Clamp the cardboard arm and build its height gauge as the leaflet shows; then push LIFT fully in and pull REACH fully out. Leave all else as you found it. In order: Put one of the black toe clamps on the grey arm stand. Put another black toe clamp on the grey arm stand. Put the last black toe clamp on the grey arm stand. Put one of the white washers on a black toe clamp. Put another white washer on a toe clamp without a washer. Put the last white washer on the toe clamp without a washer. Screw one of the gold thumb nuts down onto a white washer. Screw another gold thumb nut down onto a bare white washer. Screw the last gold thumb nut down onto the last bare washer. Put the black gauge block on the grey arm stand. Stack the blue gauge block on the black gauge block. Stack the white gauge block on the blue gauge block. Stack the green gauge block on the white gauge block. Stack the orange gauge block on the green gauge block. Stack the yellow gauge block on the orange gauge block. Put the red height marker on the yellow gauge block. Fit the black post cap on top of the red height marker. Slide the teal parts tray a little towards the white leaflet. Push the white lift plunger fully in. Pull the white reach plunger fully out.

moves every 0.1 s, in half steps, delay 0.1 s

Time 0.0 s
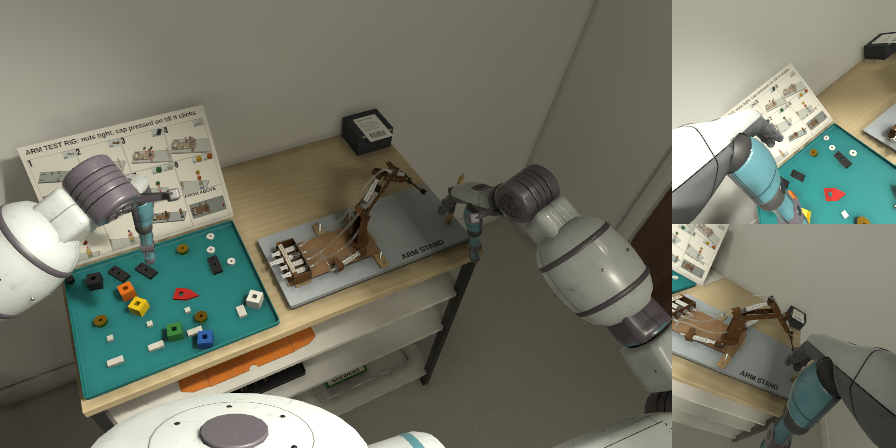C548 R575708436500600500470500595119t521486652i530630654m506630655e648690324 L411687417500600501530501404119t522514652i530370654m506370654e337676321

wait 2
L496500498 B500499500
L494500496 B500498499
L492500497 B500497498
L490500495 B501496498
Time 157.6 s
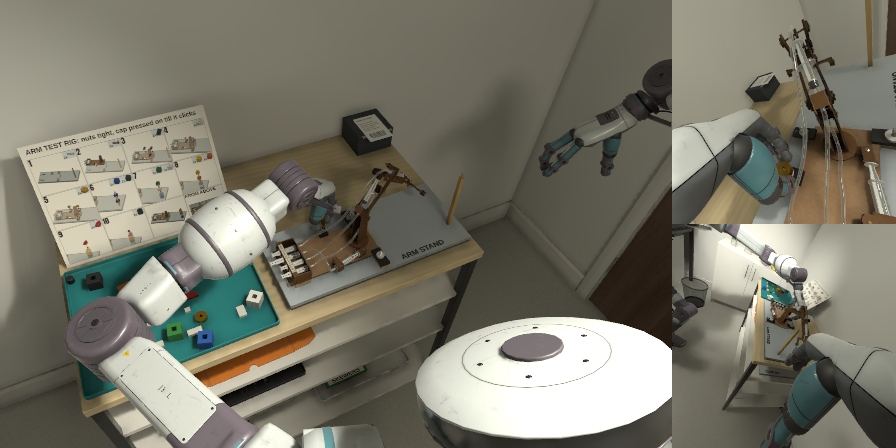C548 R650695475500600500400500500119t521486652i530630654m506630655e691638371 L497733465501600500474500403022t523465653i533423653m509421654e409694358

L502500501501470503500t499491498i500501500m500503499
L502500501501518503500t502478494i499509497m499509496e495494496
L499500502499560502500t503471491i498511496m499511495
L498500504500576500500t503475492i499508497m499509496
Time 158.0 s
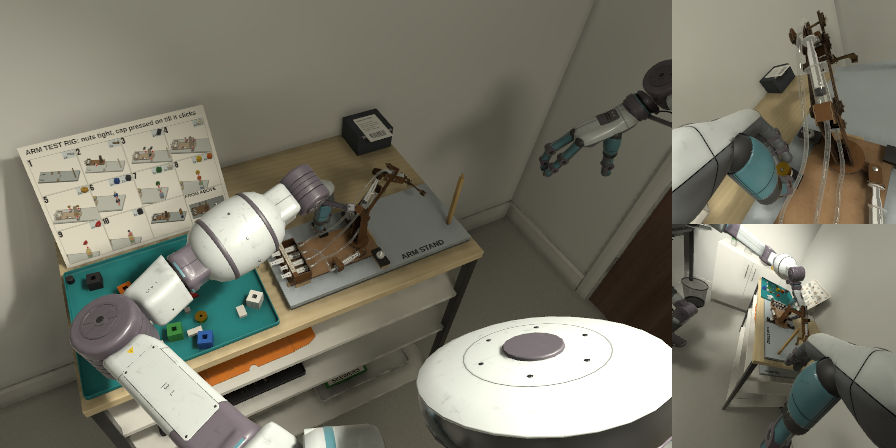C548 R650695476500600500400500500119t521486652i530630654m506630655e691638370 L498733465500600500480500402018t522463653i533425653m509424653e411694359

L500500504501576498500t501478493i499506498m500508497
L500498504501574498500t501480494i499505499e503500503
L502498505501572498500t500481495m500506498
L502500505500576500500t499482495i499504499
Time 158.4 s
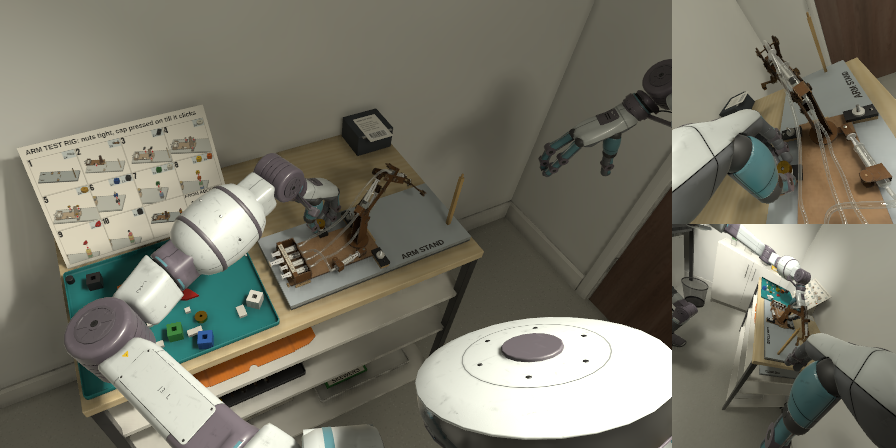C548 R650695475500600500400500500119t521486652i530630654m506630655e691638370 L497733465500600501431500427017t524462653i533425653m508425653e409694358

L503500503500580500500t498484496i500503499m500504499
L505500504498586499500t498487496i500502499m500503499
L505500504498588499500t498490497i500502499m500502499e559502561
L505500504499568497500t499496499i500501500m500501499
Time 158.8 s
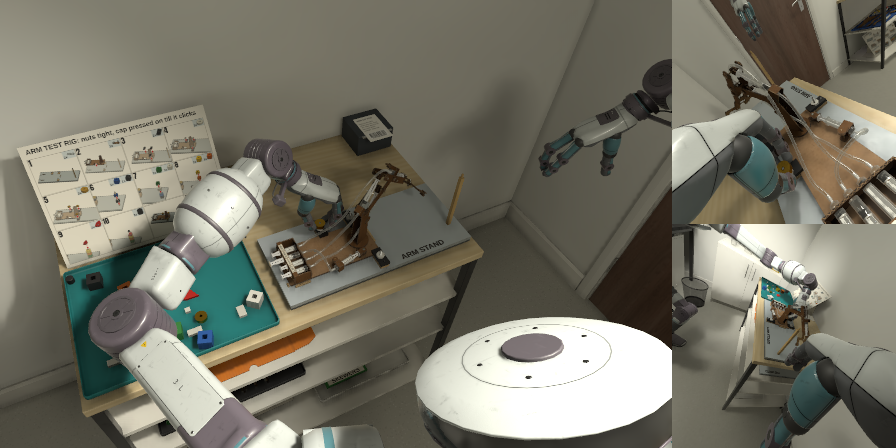C548 R650695475500600500400500500119t521486652i530630654m506630655e691638371 L497733465500600501402500480017t525462653i533425653m508425654e416697365

L505498504498538499500t500499500i499500500m500500499
L505498504499488502500t499500500m500499500
L504500502499438502500t499500500i500499500
L500500500500416500500t498499499i500499500m500498501e443490444
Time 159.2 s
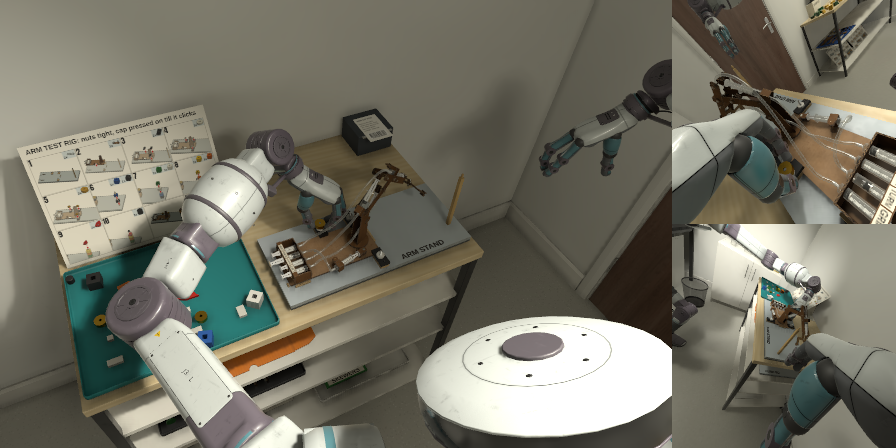C548 R650695476500600500400500500119t521486652i530630654m506630655e691638370 L498733466500600501401500489022t526466654i533424654m508424653e422697370

L501500498501414498500t499499499i500498500m500497500
L503500499503420499500t501499499i500498500
L503502499503426499500t501498499i500499500
L500500500503428499500e479484478
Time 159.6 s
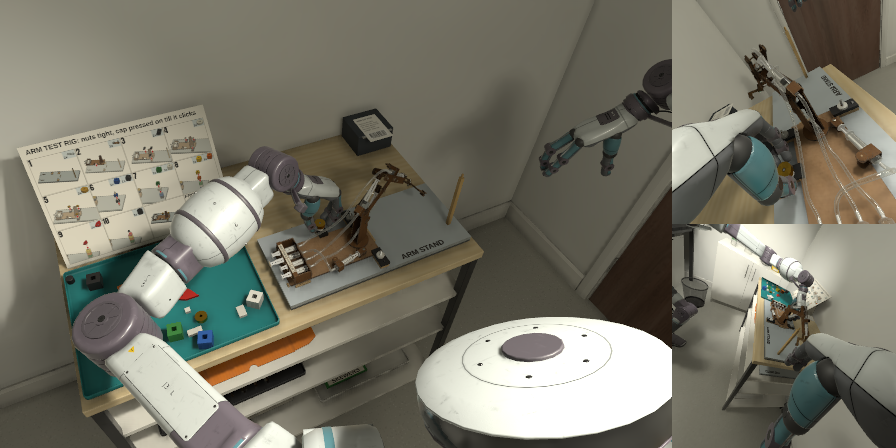C548 R650695475500600500400500500119t521486652i530630654m506630655e691638370 L498733465500600500426500433025t524467653i533422654m508421653e412694360

L500500500503428499500
L501500498502428501500t501497500
L501500498500424500500t498499500i501497501m501498501
L500500500502438501500t498500500i501501501m501502501
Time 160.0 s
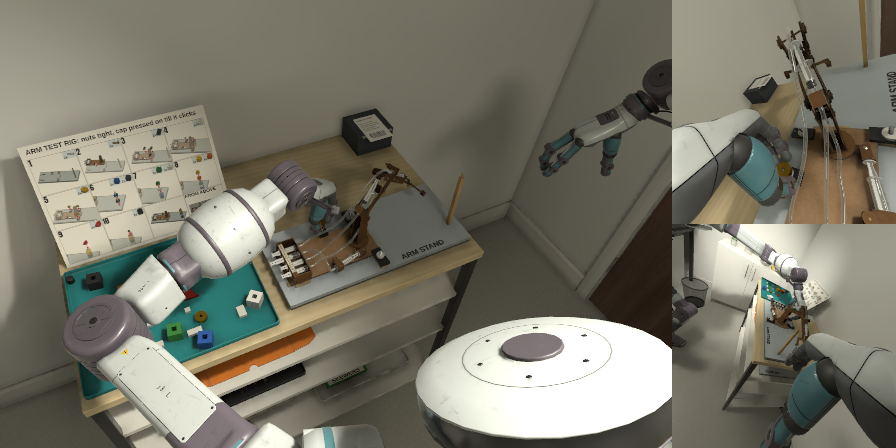C548 R650695475500600500400500500119t521486652i530630654m506630655e691638371 L498733465501600500472500404024t524466653i533421654m508421653e409692358

L499500502501462503500t498496499i501500500m501500500e511496515
L500502500501508503500t500486497i499506498m500506498
L500500500499554502500t502475493i498510497m499510496
L497500501499574502500t503471491i498512497m499512496
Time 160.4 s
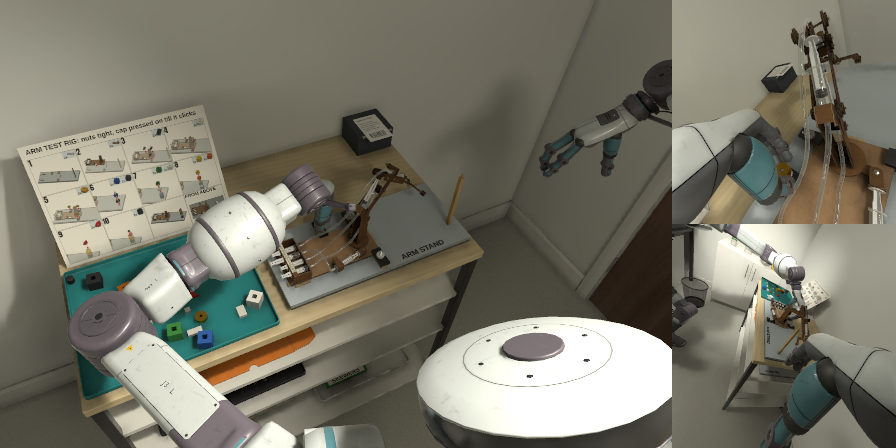C548 R650695476500600500400500500119t521486652i530630654m506630655e691639370 L498733465500600501483501401019t522463652i533424653m509423653e410692359

L498500504500576500500t501474492e494496493
L500500506501574498500t500476492i499508497m499510496
L500500506501572498500t500479493i499506498m500508497
L500500504501576498500t499483495i499504499m500506498
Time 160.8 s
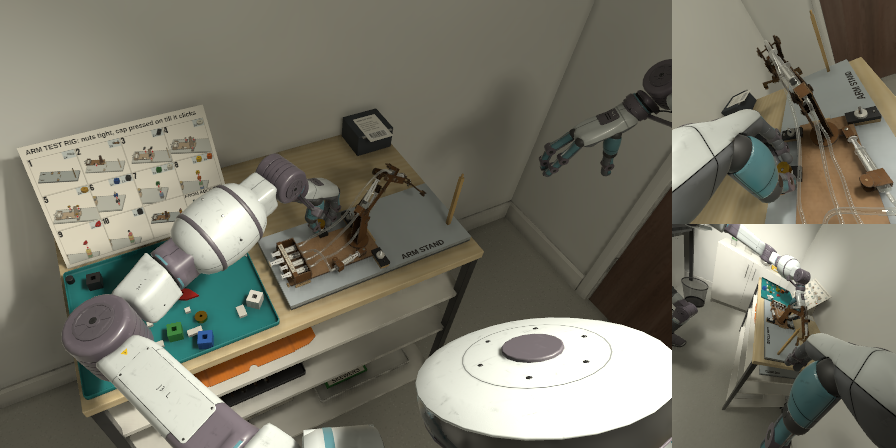C548 R650695475500600500400500500119t521486652i530630654m506630655e691638370 L498733465500600501433500425016t525462653i533426653m508425653e409692358

L500500506500580500500t498486496i500502499m500504498
L502500505498584499500t497489497m500503499e547510550
L502500505498590499500t497491498i500502500m500502499
L504500506500574500500t498495499i500501500m500501500
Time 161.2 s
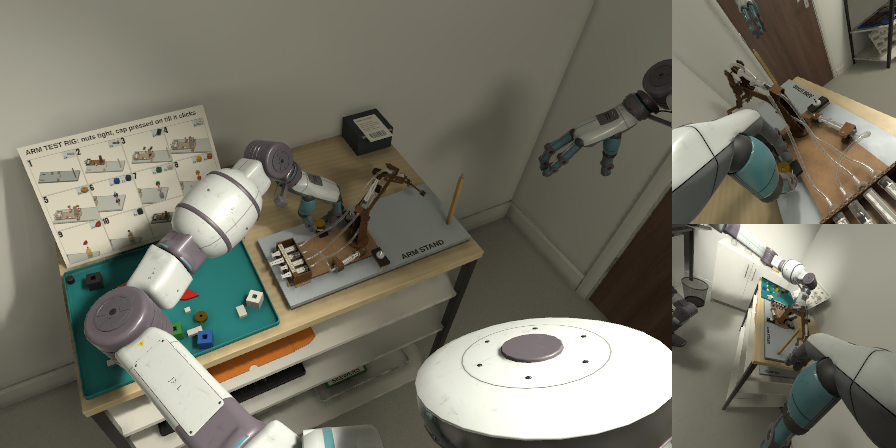C548 R650695475500600500400500500119t521486652i530630654m506630655e691638370 L497733465500600501403500476017t526462653i533425653m509424654e415695364

L504500506500546500500t500499500i499500500m500501500
L505500504498498499500t500500499m500499500e503494503
L503500503498444499500i500499500e463492465
L500500500500418500500t499499499m500498500
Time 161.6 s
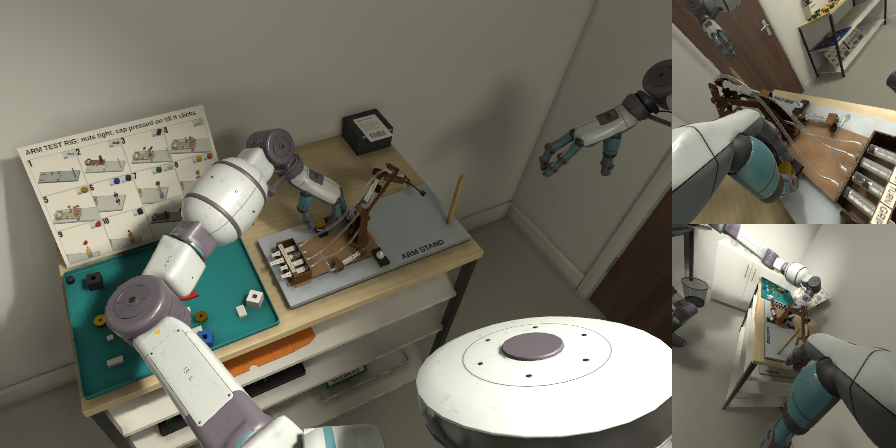C548 R650695476500600500400500500119t521486652i530630654m506630655e691638370 L498733466500600501400500492021t527466653i533424654m509424654e422695371

L501500498500416500500t499499500i500498500m500498500
L503500499501420498500i500497500m500498500e457484456
L502500501503424499500
L500500500503426499500i500499500m500499500
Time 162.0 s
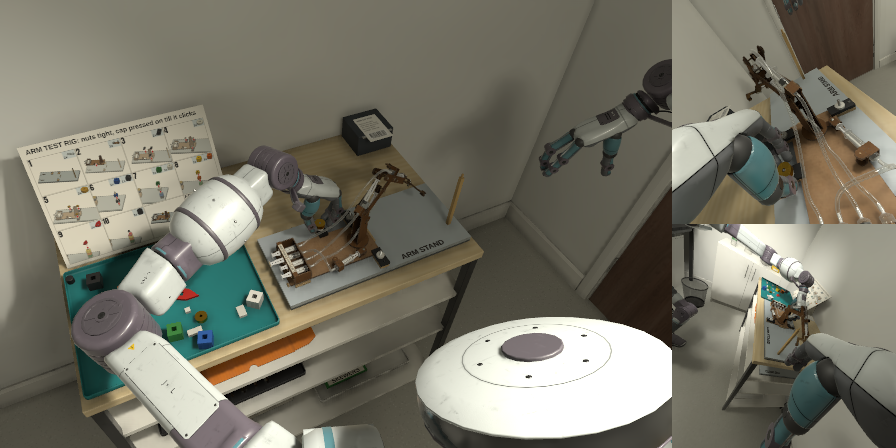C548 R650695475500600500400500500119t521486652i530630654m506630655e691638370 L498733466500600500424500435025t525467654i533422654m509421654e412693361

L501500498503428499500t501497499
L501500498502428501500
L500498500501424503500e505492509
L500498500502434501500t497500500i501500501m500502501
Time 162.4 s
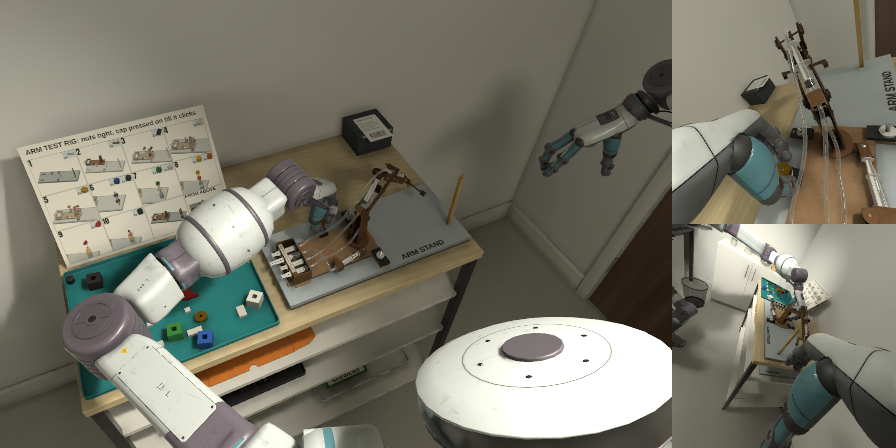C548 R650695475500600500400500500119t521486652i530630654m506630655e691638370 L498733465501600500469500405024t525466653i533421654m509421654e409691358

L500500500501456503500t496498500i500498501m500500501
L500502500501478503500t498489497i500503499m500504498
Lt501477494i499510497m499510496
Lt502473491i499512496m499512495
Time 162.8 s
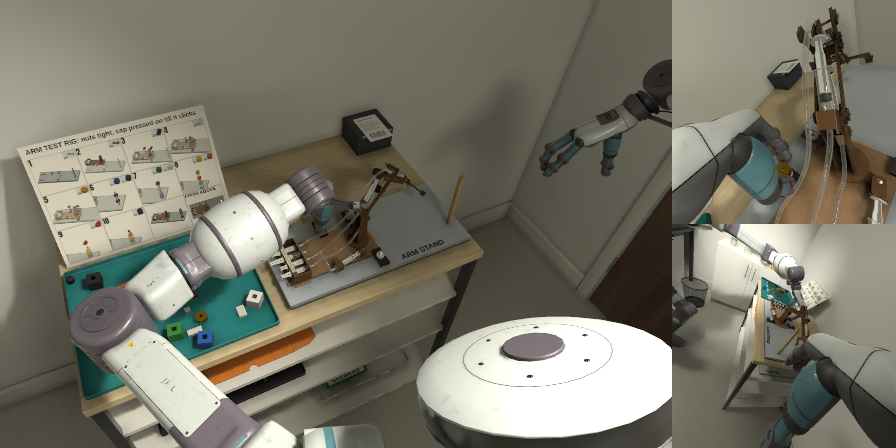C548 R650695476500600500400500500119t521486652i530630654m506630655e691638370 L498733465501600501497501400021t522464653i533422654m509423653e411691360

Lt502475492m499510496
Lt501477493i499507498
L498498504499518502500t501479494i499506499m500509497
L498500504499552502500t501480494i499505499e485494483
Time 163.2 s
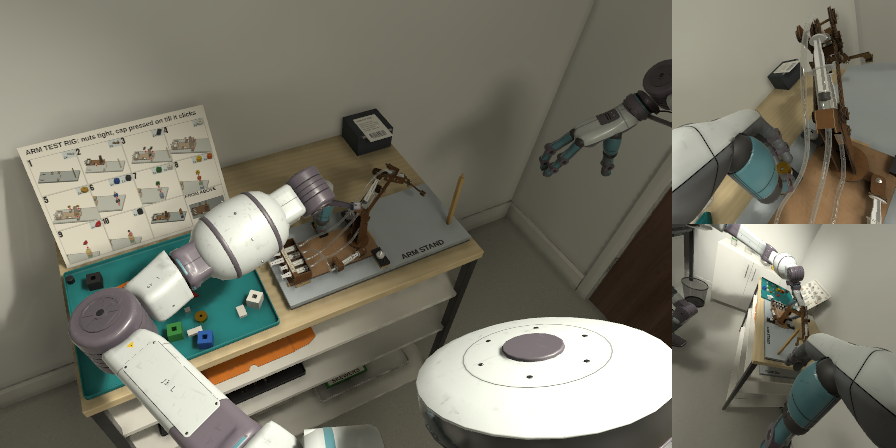C548 R650695475500600500400500500119t521486652i530630654m506630655e691638370 L498733465500600501495501400016t523462653i533426653m508423653e411691360

L498500504500574500500t500482495
L498500504501578498500t500484496i499504499m500507498
L498500504499576497500t499487496i499502499m500506498
L500500504499572497500t499488498i500501500m500505499
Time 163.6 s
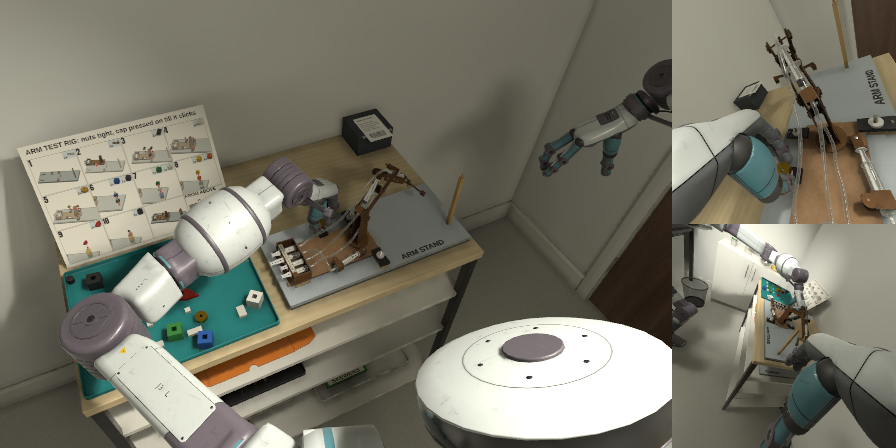C548 R650695475500600500400500500119t521486652i530630654m506630655e691638371 L498733465500600501446501416017t524463653i533426653m509424654e409690357

L500500504501572498500t499490498i500501500m500504499e518508520
L500500504500576500500t498491498i500500501m500503499
L502500505500582500500t498493498i500499500m500502499e546530545
L502502505498590499500t497495498m500501499
